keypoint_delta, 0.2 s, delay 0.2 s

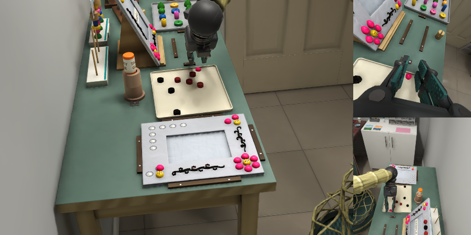R 20 636 1198, -9 76 64, 99 0 15, 25. Camera 1510, -4 58 81, 100 6 0

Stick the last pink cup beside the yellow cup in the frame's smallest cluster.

R500511501501499501501499501
